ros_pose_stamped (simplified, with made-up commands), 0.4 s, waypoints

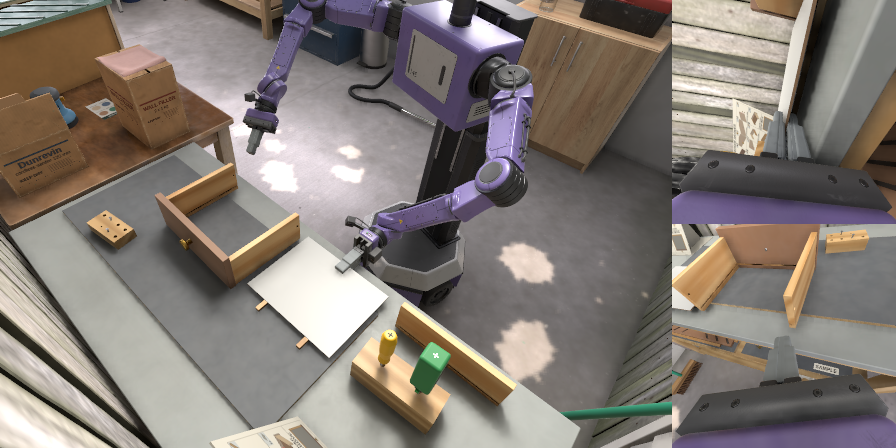R 657 -144 857, 62 54 -57, 66 -76 0, 0. L 606 336 780, 95 31 -2, -2 -1 -100, 7. Base. Camera 947 845 1624, -36 -57 -74, -87 49 4
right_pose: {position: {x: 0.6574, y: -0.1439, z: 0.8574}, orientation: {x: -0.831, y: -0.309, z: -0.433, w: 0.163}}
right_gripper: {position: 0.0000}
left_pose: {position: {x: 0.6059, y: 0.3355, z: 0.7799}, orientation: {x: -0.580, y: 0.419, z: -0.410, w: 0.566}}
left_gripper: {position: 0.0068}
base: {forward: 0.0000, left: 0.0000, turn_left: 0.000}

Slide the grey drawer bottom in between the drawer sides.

right_pose: {position: {x: 0.6574, y: -0.1439, z: 0.8575}, orientation: {x: -0.831, y: -0.309, z: -0.433, w: 0.163}}
left_pose: {position: {x: 0.5997, y: 0.3334, z: 0.7868}, orientation: {x: -0.568, y: 0.412, z: -0.417, w: 0.577}}
left_gripper: {position: 0.0004}
